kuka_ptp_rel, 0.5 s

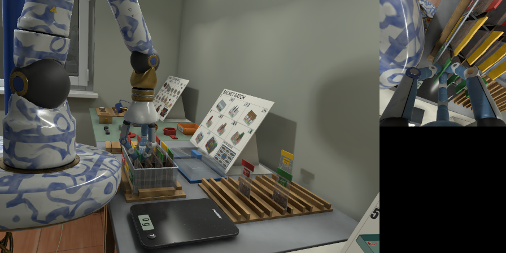R joints 27 3 59 149 -6 29 19, 275 142 113, 0 -1 -100, 95 31 -1, 7, tips 0 -12 146, 10 6 145, -10 6 145. Torso joints 513. Base. Camera 316 -609 367, 11 97 -21, 99 -10 9

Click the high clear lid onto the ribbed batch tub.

PTP_REL {A1 1.72, A2 -3.53, A3 0.66, A4 -0.14, A5 6.38, A6 1.51, A7 -6.42}
GRIP(21.9)
SET_thumb({thumb_x 0.0, thumb_y -4.2, thumb_z 1.2})
SET_index({index_x 3.8, index_y 2.2, index_z 0.9})
SET_middle({middle_x -4.8, middle_y 2.2, middle_z 0.8})
